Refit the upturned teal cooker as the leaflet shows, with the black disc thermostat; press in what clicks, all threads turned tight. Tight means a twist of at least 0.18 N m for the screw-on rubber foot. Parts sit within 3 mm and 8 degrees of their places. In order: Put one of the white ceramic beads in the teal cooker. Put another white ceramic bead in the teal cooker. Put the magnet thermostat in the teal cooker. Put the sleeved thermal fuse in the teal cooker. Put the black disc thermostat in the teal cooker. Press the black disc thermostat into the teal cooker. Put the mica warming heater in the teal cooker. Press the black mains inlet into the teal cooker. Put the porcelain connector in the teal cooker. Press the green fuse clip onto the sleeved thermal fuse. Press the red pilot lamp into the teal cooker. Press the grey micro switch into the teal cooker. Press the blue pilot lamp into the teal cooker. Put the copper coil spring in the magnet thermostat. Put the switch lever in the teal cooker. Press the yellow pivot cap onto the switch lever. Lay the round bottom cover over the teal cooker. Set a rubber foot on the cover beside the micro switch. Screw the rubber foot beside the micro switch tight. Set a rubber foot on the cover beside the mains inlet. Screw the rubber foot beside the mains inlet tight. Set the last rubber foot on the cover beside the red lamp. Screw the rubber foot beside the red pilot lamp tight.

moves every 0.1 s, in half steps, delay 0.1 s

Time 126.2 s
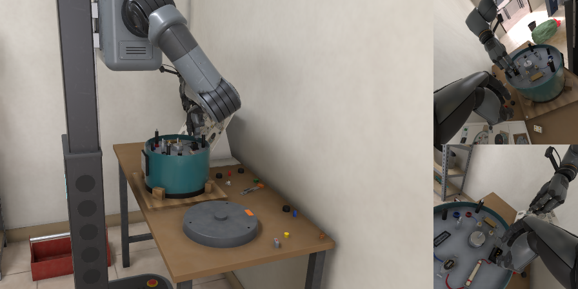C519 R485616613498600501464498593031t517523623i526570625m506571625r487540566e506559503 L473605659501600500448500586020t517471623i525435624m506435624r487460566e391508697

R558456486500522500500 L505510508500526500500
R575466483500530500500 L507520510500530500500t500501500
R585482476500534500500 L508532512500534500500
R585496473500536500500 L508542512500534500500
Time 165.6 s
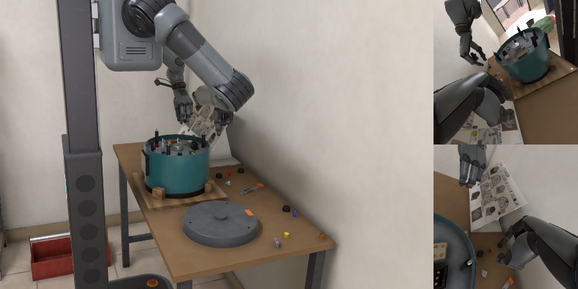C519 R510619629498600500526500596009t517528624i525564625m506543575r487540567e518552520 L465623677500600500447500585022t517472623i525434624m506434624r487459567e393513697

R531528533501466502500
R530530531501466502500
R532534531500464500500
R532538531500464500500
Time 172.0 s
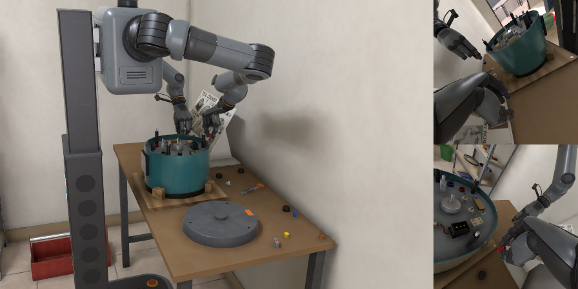C519 R496622634498600501420498560000t515536623i524556625m506545564r486542556e532538542 L465641677500600500447500585022t517472623i525434624m506434624r487459567e393530697

R452464481498464501500
R452466481498464501500
R449470480498464501500
R451472479500464500500
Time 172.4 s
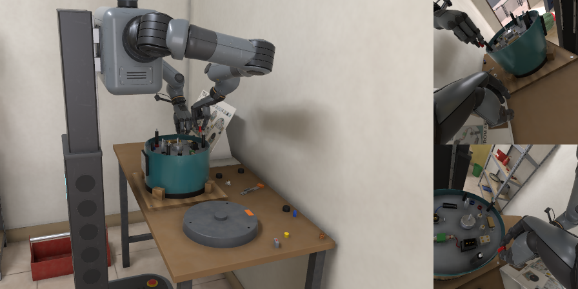C519 R487615631498600501408498539000t515536623i524556625m506545564r486542556e532536544 L465641677500600500447500585022t517472623i525434624m506434624r487459567e393530697

R451476479501464502500t507517494
R450478482501464502500e495492525
R452482481498464501500
R451486479497464499500
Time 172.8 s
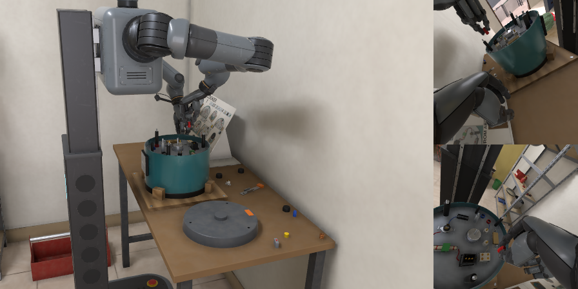C519 R476609626498600501401498512000t516536623i524556625m506545564r486542556e531534547 L465641677500600500447500585022t517472623i525434624m506434624r487459567e393530697

R452492481500464500500
R451496479500464500500
R451502479500464500500
R452506481500464500500e483502537
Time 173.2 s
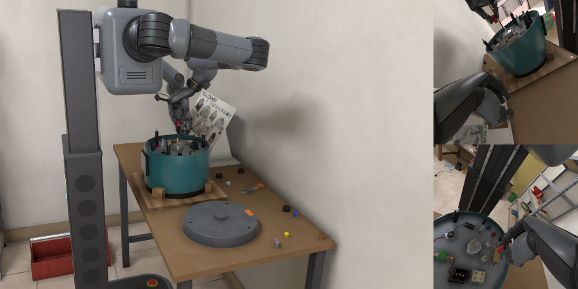C519 R463608621498600501402498481000t517536623i524556625m506545564r486542556e528535555 L465641677500600500447500585022t517472623i525434624m506434624r487459567e393530697

R454510480498464501500e482502538
R453512478500464500500
R452514481500464500500
R454520480499466498500
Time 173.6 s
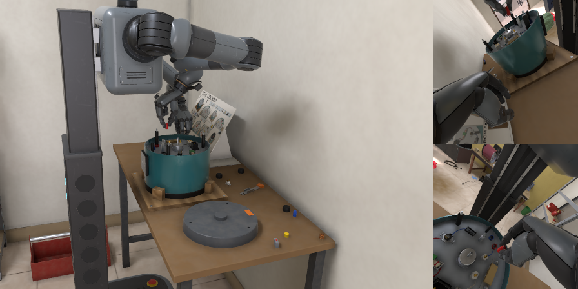C519 R453610617498600501411498454000t517536623i524556625m506545564r486542556e524537564 L465641677500600500447500585022t517472623i525434624m506434624r487459567e393530697

R463538483500472500500
R474554489500478500500
R487556494
R496546498e488516508
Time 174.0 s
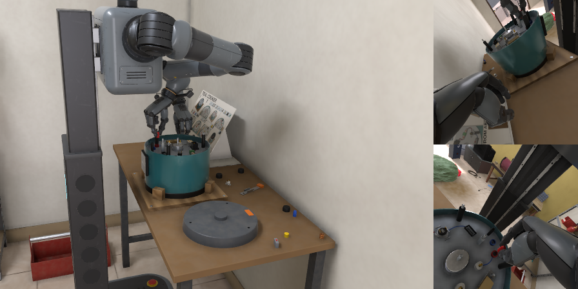C519 R446621615498600500420498440000t517536623i524556625m506545564r486542556e518543569 L465641677500600500447500585022t517472623i525434624m506434624r487459567e393530697

R502524499
R502506499
hold
hold
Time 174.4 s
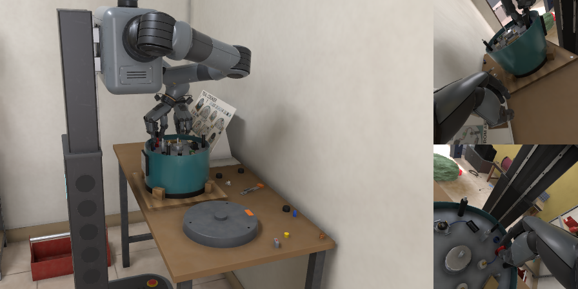C519 R446624615498600500419498441000t517536623i524556625m506545564r486542556e518543570 L465641677500600500447500585022t517472623i525434624m506434624r487459567e393530697

R498500501500500504500
R497502502500500507500
R498504501
R500506500
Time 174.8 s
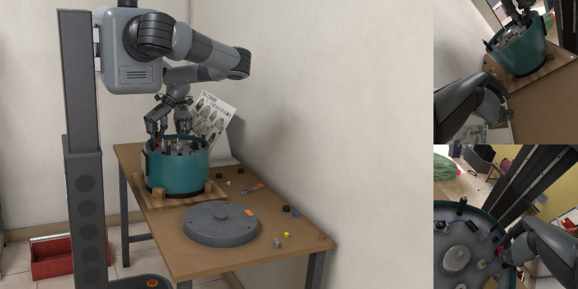C519 R446624615495600500419496441000t517536623i524556625m506545564r486542556e518544569 L465641677500600500447500585022t517472623i525434624m506434624r487459567e393530697

R500506500
R500504500
R500504500
R500506500
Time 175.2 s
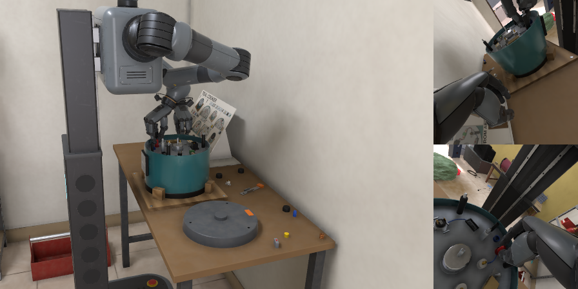C519 R446625615495600500420496441000t517536623i524556625m506545564r486542556e517545569 L465641677500600500447500585022t517472623i525434624m506434624r487459567e393530697

Rt504517494
hold
hold
R500502500t505515495i499483492
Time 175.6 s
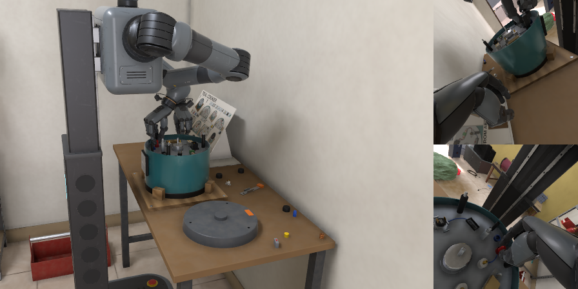C519 R446626615495600500420496441000t516536623i524556625m506545564r486542556e517545569 L465641677500600500447500585022t517472623i525434624m506434624r487459567e393530697

R500504500t504511497i499487495
Rt501504499i499496499
Rt499500500i500501500
Rt500499500i500501500
